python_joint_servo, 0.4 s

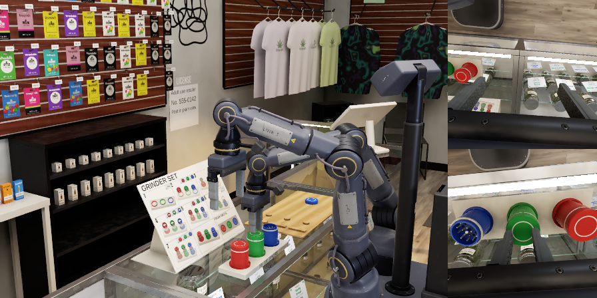R joints -63 51 -26 68 6 79 41, 408 152 112, 0 0 -100, -1 100 0, 28. L joints -23 0 -46 59 -20 111 -32, 309 472 323, 0 0 -100, 0 100 0, 110. Torso joints 535. Base. Camera -368 1510 748, 54 -81 -23, -83 -55 0
right.servo_j([-1.105, 0.888, -0.457, 1.184, 0.102, 1.373, 0.723])
right.gripper.move(0.028)
left.servo_j([-0.405, 0.001, -0.806, 1.035, -0.347, 1.944, -0.555])
left.gripper.move(0.110)
torso.move(0.535)
base.move(0.000, 0.000, 0.000)

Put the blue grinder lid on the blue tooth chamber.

right.servo_j([-1.087, 0.806, -0.472, 1.259, 0.074, 1.370, 0.679])
right.gripper.move(0.068)
left.servo_j([-0.406, -0.001, -0.805, 1.037, -0.349, 1.943, -0.552])
